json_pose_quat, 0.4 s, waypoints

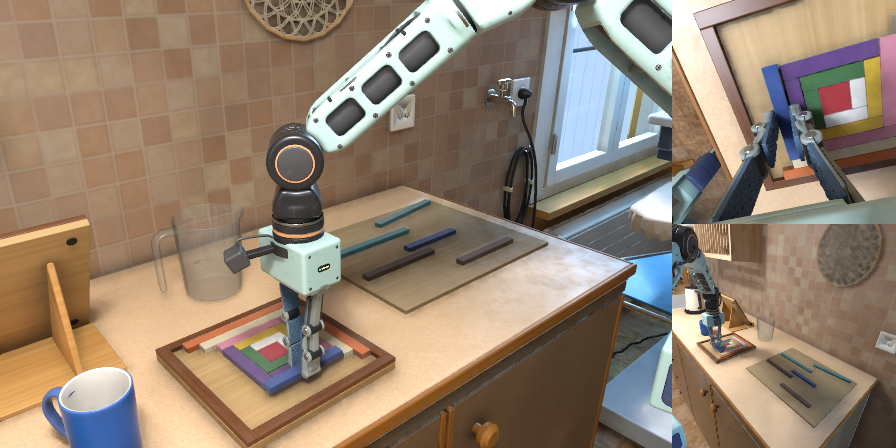R 486 317 47, 0 0 -100, 99 -17 0, 17. Base. Camera 38 783 513, 59 -71 -39, -77 -64 -1
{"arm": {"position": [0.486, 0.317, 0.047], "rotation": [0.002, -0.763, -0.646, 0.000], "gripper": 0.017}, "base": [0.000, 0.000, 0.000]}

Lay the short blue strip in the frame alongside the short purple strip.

{"arm": {"position": [0.489, 0.313, 0.045], "rotation": [0.001, -0.763, -0.646, -0.001], "gripper": 0.012}}
